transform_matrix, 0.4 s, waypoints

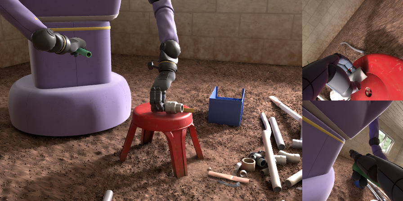R 377 -20 357, -48 35 -80, -31 79 53, 0, tips 61 81 67, 26 25 65, 7 25 65. L 606 200 214, 8 9 -99, -70 71 1, 21, tips 17 -21 105, 26 -57 106, 7 -57 106. Camera 1574 -242 556, -88 37 -29, 39 92 0
right matrix: -0.818 -0.312 -0.482 0.377 -0.506 0.789 0.349 -0.020 0.271 0.530 -0.803 0.357; gripper: 0.000; thumb: 0.061 0.081 0.067; index: 0.026 0.025 0.065; middle: 0.007 0.025 0.065
left matrix: -0.705 -0.705 0.076 0.606 -0.699 0.710 0.086 0.200 -0.115 0.008 -0.993 0.214; gripper: 0.021; thumb: 0.017 -0.021 0.105; index: 0.026 -0.057 0.106; middle: 0.007 -0.057 0.106

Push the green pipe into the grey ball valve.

right matrix: -0.823 -0.307 -0.478 0.377 -0.500 0.791 0.352 -0.019 0.270 0.529 -0.805 0.358; thumb: 0.059 0.081 0.068; index: 0.026 0.025 0.059; middle: 0.007 0.025 0.059
left matrix: -0.707 -0.692 0.146 0.606 -0.699 0.715 0.008 0.200 -0.110 -0.097 -0.989 0.239; gripper: 0.006; thumb: 0.021 -0.055 0.091; index: 0.026 -0.034 0.095; middle: 0.007 -0.045 0.102
